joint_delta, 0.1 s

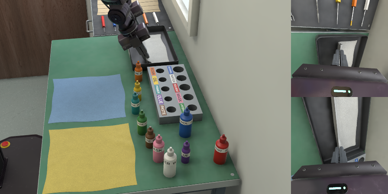R joints 82 1 -121 63 -47 -17 64, 614 1 843, 44 1 -90, 90 0 44, 2. L joints 80 36 -115 80 -39 -20 41, 615 202 842, 44 -1 -90, 90 0 44, 2. Torso joints 801. Base. Camera 459 -1223 1610, 10 78 -62, 99 -13 -1

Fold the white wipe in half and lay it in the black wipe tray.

R493500499502499497501501 L493501499502501499500502 B500500500
